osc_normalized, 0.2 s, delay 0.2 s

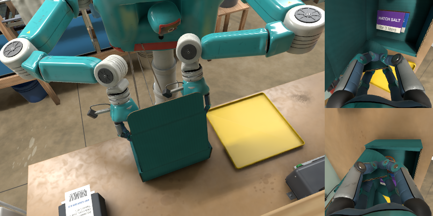R 502 -98 162, 41 12 -90, -78 56 -28, 1, tips 0 -7 123, 8 0 123, 0 8 123, -8 0 123. L 435 110 165, 40 13 -91, -32 -91 -27, 2, tips 0 7 123, 7 0 122, 0 -8 123, -8 0 123. Base. Camera 838 28 753, -59 -4 -80, 2 100 -7

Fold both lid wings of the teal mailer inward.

[-0.032, -0.017, -0.048, 0.021, -0.133, 0.026, 1.00, 0.000, 0.000, 0.000, -0.004, -0.006, -0.002, 0.000, 0.006, 0.005, -0.004, -0.006, -0.001, -0.035, -0.004, -0.047, 0.052, -0.117, -0.020, 1.00, 0.000, 0.000, 0.000, 0.000, 0.000, 0.000, 0.000, 0.000, 0.000, 0.000, 0.000, 0.000, 0.000, 0.000, 0.000]
